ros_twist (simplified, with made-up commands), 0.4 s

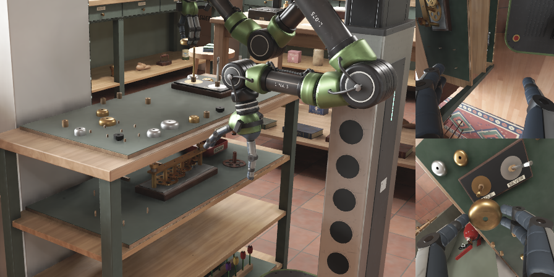R 666 -272 199, 0 1 -100, -89 46 0, 51, tips 0 -35 145, 12 34 146, -12 33 147. L 176 216 -8, 39 -2 -92, -92 5 -39, 126, tips 0 75 145, 12 -74 147, -12 -74 147. Base. Camera -638 1573 565, 52 -80 -31, -83 -55 3

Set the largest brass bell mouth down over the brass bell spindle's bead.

right_twist: {linear: {x: -0.007, y: -0.039, z: -0.010}, angular: {x: 0.00, y: 0.00, z: 0.00}}
right_gripper: {position: 0.036}
right_thumb: {thumb_x: 0.000, thumb_y: 0.000, thumb_z: 0.000}
right_index: {index_x: 0.000, index_y: -0.003, index_z: -0.001}
right_middle: {middle_x: 0.000, middle_y: 0.000, middle_z: 0.000}
left_twist: {linear: {x: 0.000, y: -0.001, z: 0.000}, angular: {x: 0.00, y: 0.00, z: 0.00}}
left_gripper: {position: 0.126}
left_thumb: {thumb_x: 0.000, thumb_y: 0.000, thumb_z: 0.000}
left_index: {index_x: 0.000, index_y: 0.000, index_z: 0.000}
left_middle: {middle_x: 0.000, middle_y: 0.000, middle_z: 0.000}
cmd_vel: {linear: {x: 0.000, y: 0.000}, angular: {z: 0.000}}
